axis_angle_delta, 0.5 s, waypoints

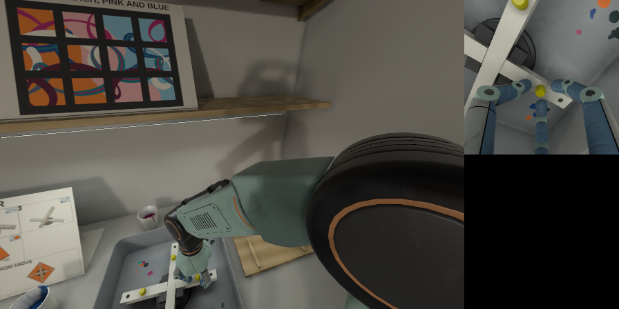R 335 202 66, 0 0 -100, -1 -100 0, 31, tips 0 -25 146, 20 12 147, -19 11 147. Base. Camera 69 181 613, 84 -28 -47, -32 -95 0

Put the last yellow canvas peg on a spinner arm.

position: 0.3 -0.4 1.7; rotation: -0.02 -0.84 0.54 0.9; gripper: 3.0; thumb: 0.0 0.2 0.0; index: 0.0 -0.1 0.0; middle: -0.1 0.1 0.0
